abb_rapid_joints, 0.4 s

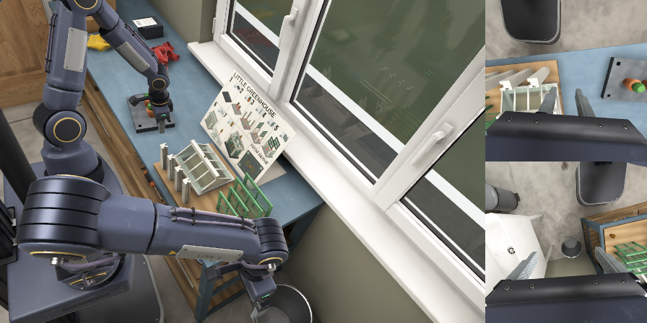R joints 2 4 -20 104 -19 66 -15, 361 -391 1106, 0 0 -100, 0 100 0, 110. L joints 17 22 1 120 -35 36 10, 367 308 946, 0 1 -100, 4 100 1, 36. Torso joints 588. Base. Camera 141 -576 1845, 38 53 -76, 90 -42 16
T_ROB_R: MoveAbsJ [1.7,4.1,-20.0,103.5,-19.0,66.2,-14.8], vmax, fine, tool0;
T_ROB_R: g_MoveTo 110.0;
T_ROB_L: MoveAbsJ [17.2,22.3,1.1,120.4,-34.9,36.5,10.0], vmax, fine, tool0;
T_ROB_L: g_MoveTo 35.5;
Set_torso [588.5];
Set_base [0.0,0.0,0.0];

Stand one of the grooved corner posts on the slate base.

T_ROB_L: MoveAbsJ [3.7,23.4,-0.6,125.1,-36.1,35.2,34.8], vmax, fine, tool0;
Set_base [0.0,0.1,0.0];
